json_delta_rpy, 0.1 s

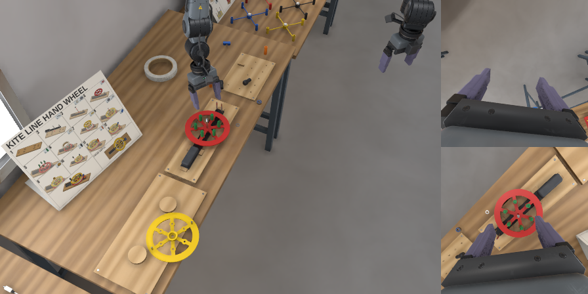R 279 -642 979, 27 5 -96, 22 -98 1, 81. L 462 -18 1117, 0 0 -100, 0 100 0, 94. Base. Camera 1260 -938 2097, -55 20 -81, 34 94 0

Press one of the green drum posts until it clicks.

{"right": {"position": {"x": 2.7, "y": -2.1, "z": 0.4}, "rotation": {"roll": -1.6, "pitch": 3.6, "yaw": 8.6}}}
